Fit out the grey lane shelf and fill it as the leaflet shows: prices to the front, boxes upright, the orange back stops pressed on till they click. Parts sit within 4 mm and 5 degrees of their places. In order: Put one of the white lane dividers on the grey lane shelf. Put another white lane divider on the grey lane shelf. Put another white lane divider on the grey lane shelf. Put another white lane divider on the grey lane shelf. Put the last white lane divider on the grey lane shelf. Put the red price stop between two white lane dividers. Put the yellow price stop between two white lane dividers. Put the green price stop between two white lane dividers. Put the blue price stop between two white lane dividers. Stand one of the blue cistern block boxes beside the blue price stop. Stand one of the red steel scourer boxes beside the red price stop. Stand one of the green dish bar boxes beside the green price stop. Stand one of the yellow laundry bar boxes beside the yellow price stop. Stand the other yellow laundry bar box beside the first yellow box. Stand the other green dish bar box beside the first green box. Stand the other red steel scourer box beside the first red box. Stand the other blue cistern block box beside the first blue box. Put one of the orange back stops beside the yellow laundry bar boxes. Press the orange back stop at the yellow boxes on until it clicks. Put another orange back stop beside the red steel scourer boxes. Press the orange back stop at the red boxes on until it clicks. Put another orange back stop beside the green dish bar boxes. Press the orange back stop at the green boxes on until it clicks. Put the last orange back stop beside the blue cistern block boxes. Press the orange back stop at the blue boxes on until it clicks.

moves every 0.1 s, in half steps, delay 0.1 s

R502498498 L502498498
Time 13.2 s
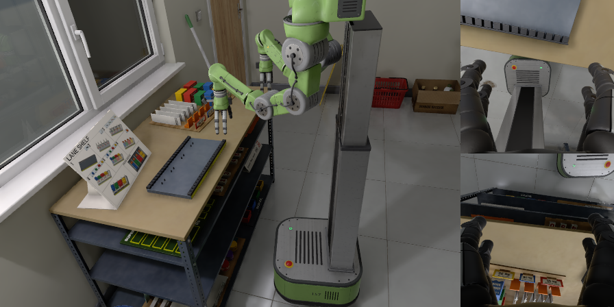C534 R533684683500600500481500402126t518426647i518574647m482574647r482426647e570648622 L474694611500600500519500598126t518574647i518426647m482426647r482574647e524647555

R507500509500506500500t500506500i500494500m500494500r500506500 L496498486500496500500
R514502528500516500500t500512500i500489500m500489500r500511500 L487498470500492500500
R524508555500530500500t500511500i500489500m500489500r500511500e486500530 L477500443500484500500
R536518580502544500500t500509499i500489499m500489499r500510499e483494547 L465500418500478500500e501504480
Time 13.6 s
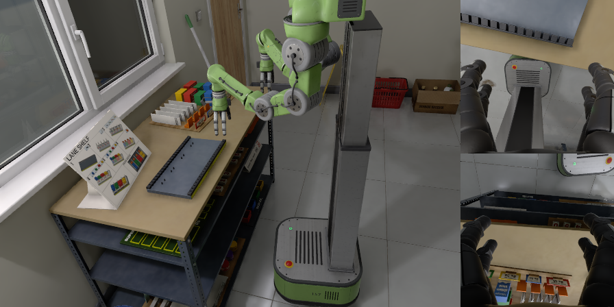C534 R534684687500600499473500404115t518435647i518565647m482565647r482435647e569648623 L472694607500600500515500599126t518574647i518426647m482426647r482574647e524647554

R545526598502556500500t500506500i500489500m500489500r500511500e483496561 L455500400500472500500
R551532612502562500500t500505500i500489500m500489500r500511500e485504577 L449500388500470500500
R552532618502564500500t500505500i500488500m500488500r500512500 L450500382500468500500
R554532619504566499500t500507500i500489500m500489500r500511500 L448498380498466500500
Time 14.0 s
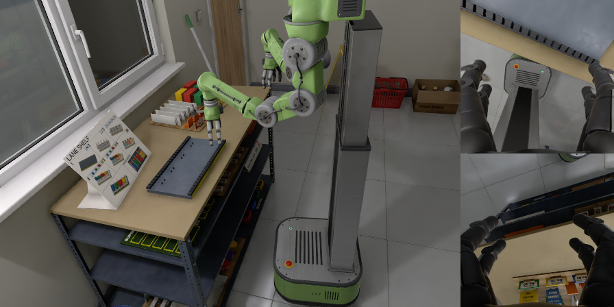C534 R543690709500600499438499422094t518443647i518553647m482553647r482447647e565647636 L462695586500600501495499600126t518574647i518426647m482426647r482574647e524649544

R551530614504564499500t500508500i500489500m500489500r500511500 L450498380498466500500
R548528604504558499500t500508500i500488500m500488500r500512500 L454498382498466500500
R539520583504546499500t500509500i500488500m500488500r500512500 L457500377498466500500
R527512557504532501500t500509500i500488500m500488500r500512500 L461500374498466500500
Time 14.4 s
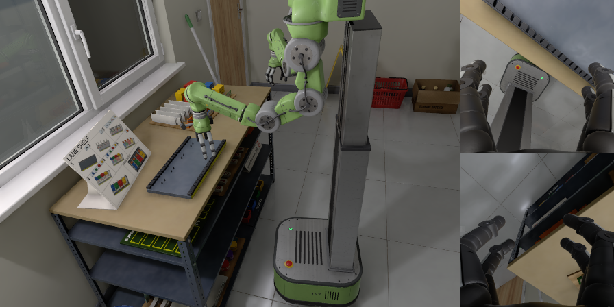C534 R553697732500600498411500455071t518452647i518539647m482539647r482461647e564649656 L452694562500600501471499596126t518574647i518426647m482426647r482574647e523650536

R515506530504520501500t500509500i500488500m500488500r500512500 L469500371498466500500
Rt500510500i500488500m500488500r500512500 L476500370498466500500
R502498500t500512500i500487500m500487500r500513500 L489500370498466500500
Rt500512500i500488500m500488500r500512500 L503498370498466500500
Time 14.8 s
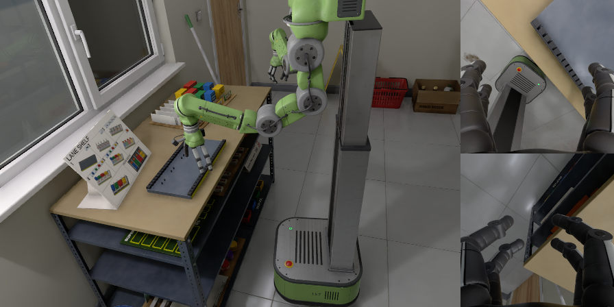C534 R555698738500600500406500466045t518464647i518525647m482525647r482475647e565649663 L446694536501600501448500586126t518574647i518426647m482426647r482574647e521650528

Rt500512500i500494500m500494500r500506500 L515498372498464500500
Rt500513500i500495500m500495500r500505500 L521498373498464500500
Rt500504500i500497499m500497499r500503499 L528500374498464500500
Rt500508497i500485495m500485495r500515495 L536500375498464500500
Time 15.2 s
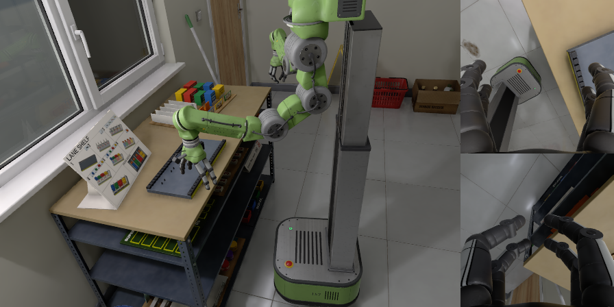C534 R555699738500600500406500466020t518480647i518516647m482516647r482484647e565649663 L449694510500600501428500570126t518574647i518426647m482426647r482574647e523650521

Rt500503500i500499500m500499500r500501500 L544500376498464500500
Rt500505498i500495498m500495498r500505498 L553500379498464500500
Rt500511496i500488494m500488494r500512494 L562500386498464498500
Rt500499501i500504501m500504501r500497501 L569500393498464498500
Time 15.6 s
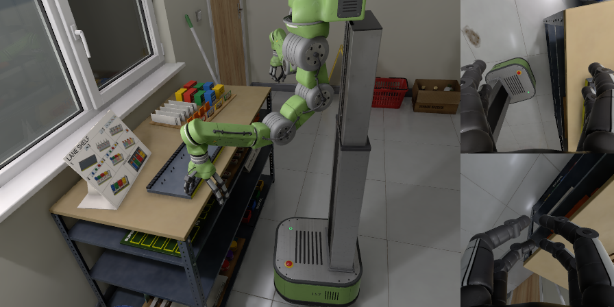C534 R555698738500600500406500466009t518485645i518510645m482510645r482490645e565649663 L459694485500600501413499549126t518574647i518426647m482426647r482574647e527651515

Rt500498502i500508503m500508503r500493503 L578500399498464498500
L587498404498462500500
L596500413500462500500
L604500422500462498500
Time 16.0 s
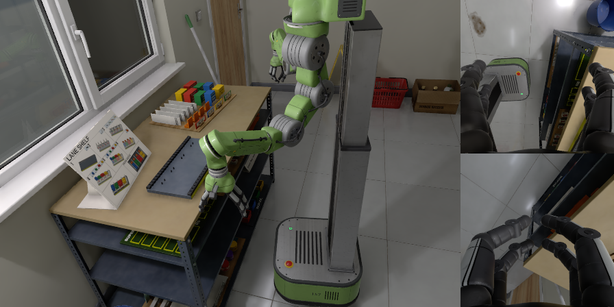C534 R555698738500600500406500466013t518485646i518514646m482514646r482487646e565649663 L476694464499600500403499524126t518574647i518426647m482426647r482574647e533651511

Rr500499500 L604500436500466498500
L602500450498468498500
L584500465498474498500
L559500477500482498500
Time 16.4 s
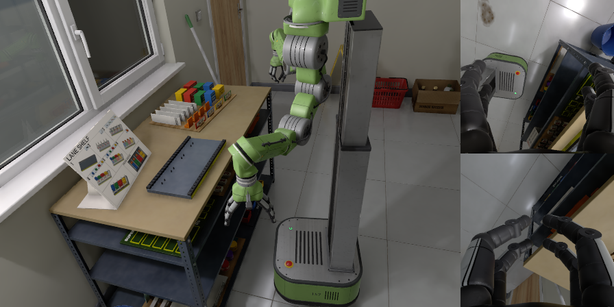C534 R555698738500600500406500466014t518485646i518515647m482515647r482485647e565649663 L497694452499600500400499499126t518574647i518426647m482426647r482574647e541652511

L534500485500490498500
hold
hold
hold
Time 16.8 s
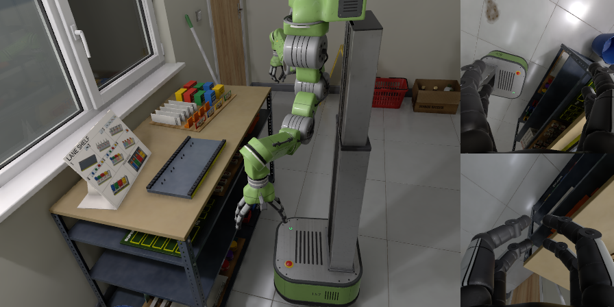C534 R555698738500600500406500466014t518485646i518515647m482515647r482485647e565649663 L503694450500600500400500493126t518574647i518426647m482426647r482574647e543652512

hold
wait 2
R504498497 L504500497
hold
hold
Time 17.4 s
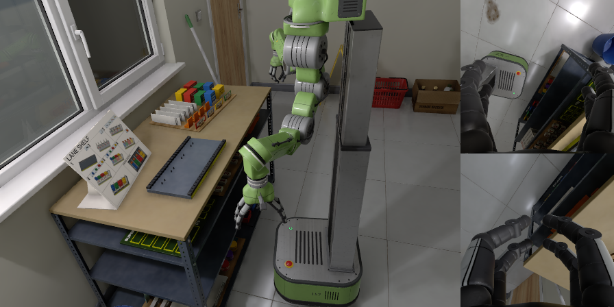C534 R555698738500600500406500466014t518485646i518515647m482515647r482485647e565649663 L503694450500600500400500493126t518574647i518426647m482426647r482574647e543652512

hold
hold
B499497505
B497491514
B494484524
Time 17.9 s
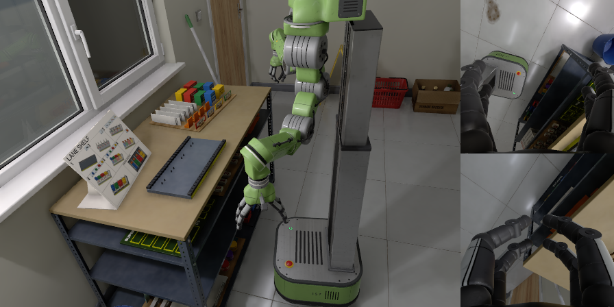C534 R554698738500600500406500465014t518485646i518515647m482515647r482485647e565649663 L504695450500600500400500492126t518574647i518426647m482426647r482574647e544652512

B492478533
B490472542
B488466550
B487461558
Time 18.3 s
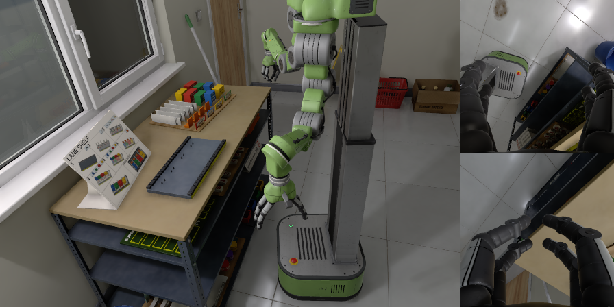C534 R542698743500600500410500456014t518485646i518515647m482515647r482485647e561649669 L522695451500600500402500482126t518574647i518426647m482426647r482574647e553652517

B486456564
B485452570
B484449576
B484447580
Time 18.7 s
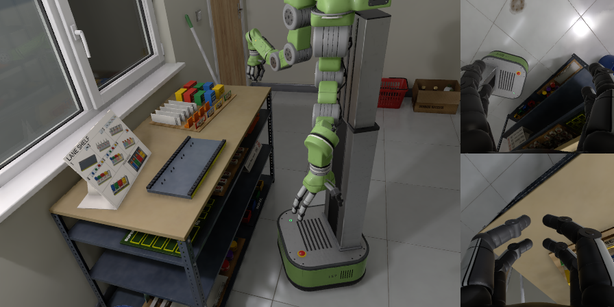C534 R519698750500600500421500439014t518485646i518515647m482515647r482485647e552649680 L555695460500600500407500464126t518574647i518426647m482426647r482574647e572652530

B483444583
B483443584
B483442585
B483442585
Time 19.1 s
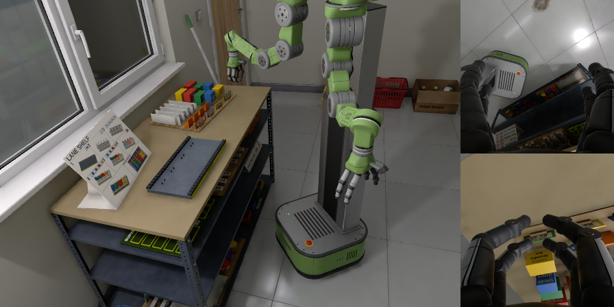C534 R488698753500600500437500422014t518485646i518515647m482515647r482485647e537649692 L592694479500600500418500442126t518574647i518426647m482426647r482574647e592652550

B483443584
B483446581
B484448578
B485451572
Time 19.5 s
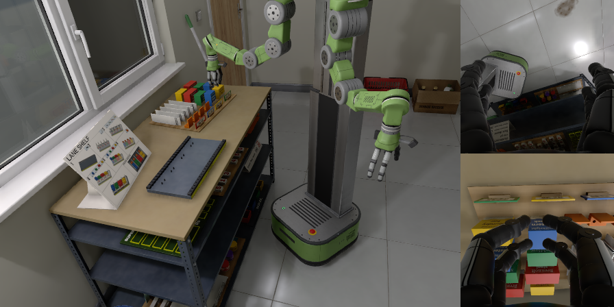C534 R457698748500600500458500409014t518485646i518515647m482515647r482485647e519649700 L623694507500600500434500425126t518574647i518426647m482426647r482574647e606652576

B486454567
B487460560
B488464554
B490470545
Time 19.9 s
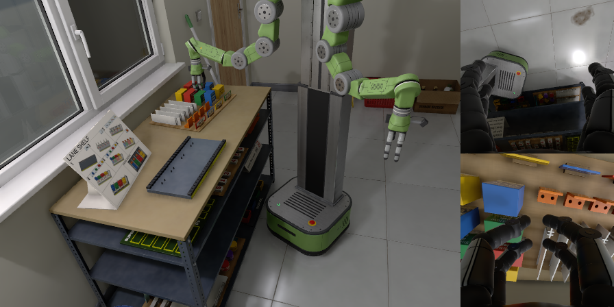C534 R434699738500600500476500403014t518485646i518515647m482515647r482485647e503649703 L642694533500600500450500414126t518574647i518426647m482426647r482574647e613652599

B491475537
B493482528
B495488519
hold
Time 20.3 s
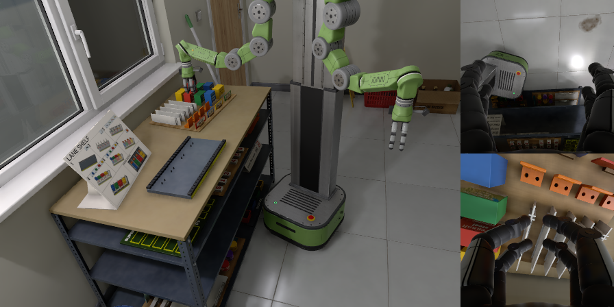C534 R422699731500600500485500401014t518485646i518515647m482515647r482485647e494649704 L651694549500600500459500409126t518574647i518426647m482426647r482574647e615652612

hold
hold
hold
hold
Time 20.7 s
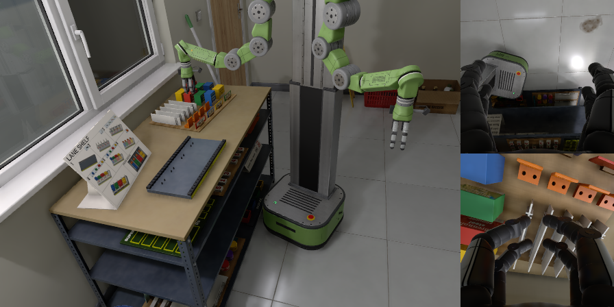C534 R422698730500600500486500401014t518485646i518515647m482515647r482485647e493649704 L652694549500600500459500409126t518574647i518426647m482426647r482574647e616652614

hold
R490510512500506500500
R479520519500514500500
R464536530500522500500
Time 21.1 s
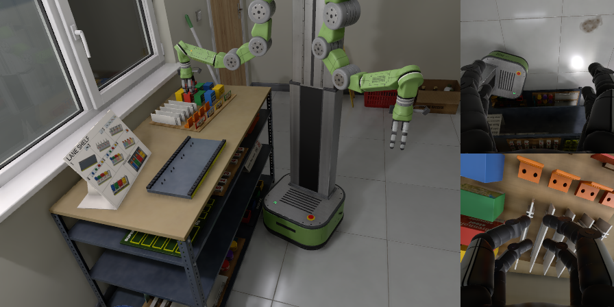C534 R421700732500600500483500401014t518485646i518515647m482515647r482485647e492649704 L652694549500600500459500409126t518574647i518426647m482426647r482574647e616652614

R453550537500530500500
R450558542500532502500
R453556539500530502500
R466544529500522502500
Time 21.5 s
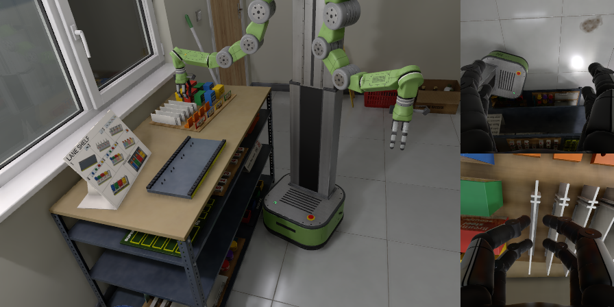C534 R411711739501600499464500407014t518485646i518515647m482515647r482485647e483647709 L651694549500600500459500409126t518574647i518426647m482426647r482574647e616652614

R479530519501516504500
R491514509
hold
hold
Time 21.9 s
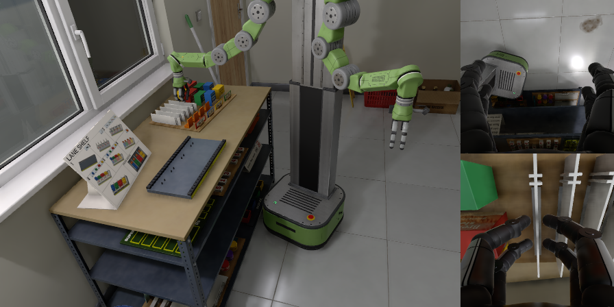C534 R406716743500600499455499411014t518485646i518515647m482515647r482485647e477643713 L651694549500600500459500409126t518574647i518426647m482426647r482574647e616652614

hold
R504512499502500500500
R506524499
R506528499
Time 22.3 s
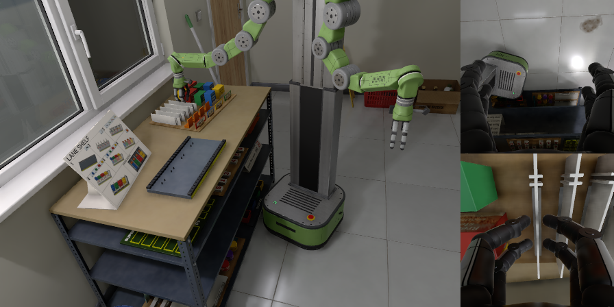C534 R407718742500600500455500411014t518485646i518515647m482515647r482485647e477644712 L651694549500600500459500409126t518574647i518426647m482426647r482574647e616652614

R502524500t500502500i500497500m500497500r500503500
R502516500t500505500i500495500m500495500r500505500
Ri500495500m500495500
R504500499t500505500i500495500m500495500r500505500
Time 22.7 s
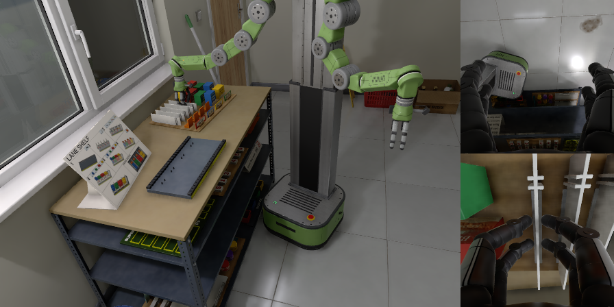C534 R407723742500600500455500411008t518488646i518512647m482512647r482488647e476644713 L651694549500600500459500409126t518574647i518426647m482426647r482574647e616652614

Rt500505500i500495500m500495500r500505500
Rt500505500i500495500m500495500r500505500
Rt500501500i500498499m500498499r500502499
Rt500506497i500490495m500490495r500510495
Rt500511494i500482490m500481490r500518490
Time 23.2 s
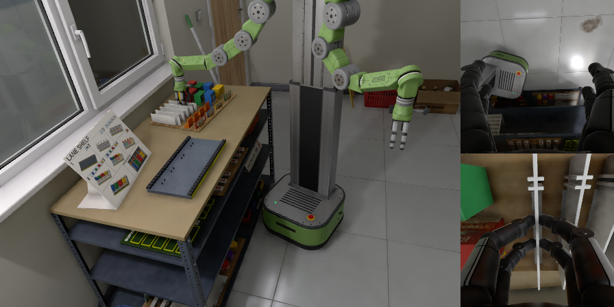C534 R407722742500600500455500411001t518492647i518509648m482509648r482492647e477644712 L651694549500600500459500409126t518574647i518426647m482426647r482574647e616652614

Rt500515491i500477487m500477487r500523487
R502498500r500522488
Rm500478488
Rt500514493
